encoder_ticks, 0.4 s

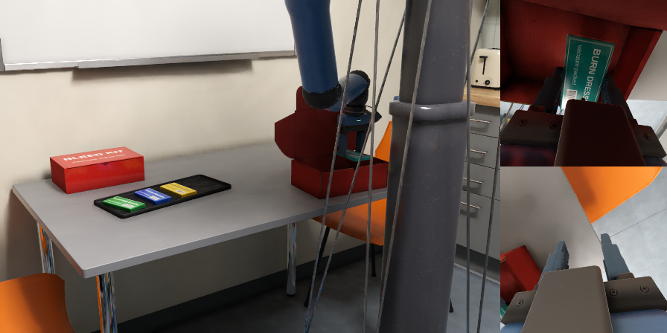R joints 30 2 102 5 -90 -21, 453 -411 876, 26 -4 -97, -16 -99 0, 50. L joints -52 18 76 -3 -92 54, 386 -151 842, 7 1 -100, 5 -100 0, 57. Torso joints 746. Base. Camera -1013 835 1265, 88 -40 -27, -41 -91 0
2395,2070,3212,2110,1024,1813,50,1460,2258,2912,2012,998,2664,57,746,0,0,2048

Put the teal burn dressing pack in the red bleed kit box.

2395,2069,3213,2110,1023,1813,50,1470,2293,2713,2011,1165,2664,52,746,0,0,2048
